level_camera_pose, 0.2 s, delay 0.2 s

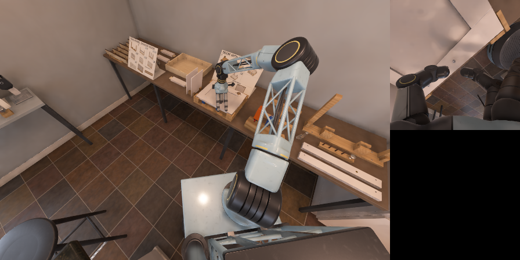R 196 799 836, 3 100 -2, 9 -2 -100, 22, tips 0 -24 158, 30 125 157, 0 21 160, -30 124 157. Base. Head -8 56. Camera 922, 0 83 56, 100 0 0
R549700459503600498509498400022t500500500i500500500m500500500r500500500 B500500500 E500500

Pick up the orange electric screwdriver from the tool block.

R549700459503600498509497400032t500492508i500495504m500508507r500496504
